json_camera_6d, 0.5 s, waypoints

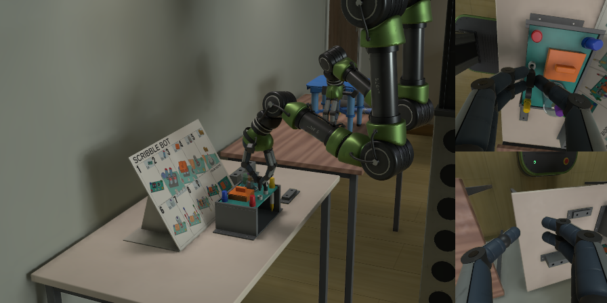R 367 -96 2201, -8 99 10, -40 6 -91, 30, tips 0 -24 146, 12 23 147, -12 23 146. L 94 76 1824, 6 95 31, -91 -7 40, 6, tips 0 11 145, 12 -12 146, -12 -12 147. Base. Camera 1579, -2 -95 -32
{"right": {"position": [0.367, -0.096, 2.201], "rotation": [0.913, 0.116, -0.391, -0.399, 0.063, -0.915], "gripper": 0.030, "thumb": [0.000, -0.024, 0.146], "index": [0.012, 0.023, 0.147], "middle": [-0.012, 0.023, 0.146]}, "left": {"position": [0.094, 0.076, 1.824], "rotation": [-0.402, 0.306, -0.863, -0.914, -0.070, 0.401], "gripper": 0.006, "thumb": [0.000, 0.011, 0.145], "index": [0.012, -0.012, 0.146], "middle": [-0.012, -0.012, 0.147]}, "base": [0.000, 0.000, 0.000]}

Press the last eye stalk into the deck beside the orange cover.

{"right": {"position": [0.367, -0.096, 2.201], "rotation": [0.913, 0.116, -0.391, -0.399, 0.062, -0.915], "gripper": 0.030, "thumb": [0.000, -0.024, 0.145], "index": [0.012, 0.023, 0.147], "middle": [-0.012, 0.023, 0.146]}, "left": {"position": [0.093, 0.082, 1.826], "rotation": [-0.409, 0.304, -0.860, -0.910, -0.075, 0.407], "gripper": 0.000, "thumb": [0.000, 0.002, 0.141], "index": [0.012, -0.004, 0.144], "middle": [-0.012, -0.003, 0.143]}, "base": [0.000, 0.000, 0.000]}
